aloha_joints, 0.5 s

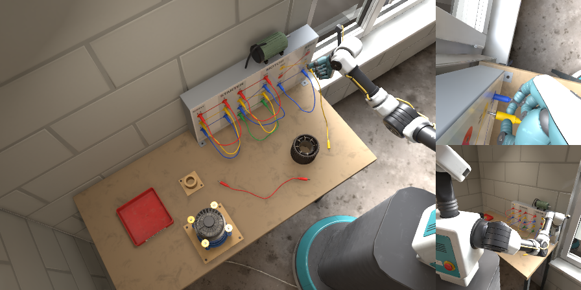R joints 42 31 69 31 -91 132, 612 -470 156, 75 39 -54, -35 -46 -82, 1, tips 18 34 107, 19 56 108, 7 45 63, -10 43 56, -22 42 51. Torso joints 422. Base. Camera 457 435 1418, 23 -32 -92, -87 -49 -5
[0.724, 0.540, 1.206, 0.542, -1.582, 2.312, 0.01, 0.018, 0.034, 0.107, 0.019, 0.056, 0.108, 0.007, 0.045, 0.063, -0.010, 0.043, 0.056, -0.022, 0.042, 0.051, 0.422, 0.000, 0.000, 0.000]

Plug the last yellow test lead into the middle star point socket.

[0.767, 0.535, 1.139, 0.528, -1.565, 2.282, 0.00, 0.018, 0.040, 0.105, 0.020, 0.050, 0.105, 0.007, 0.044, 0.063, -0.010, 0.044, 0.056, -0.021, 0.041, 0.052, 0.422, 0.000, 0.000, 0.000]
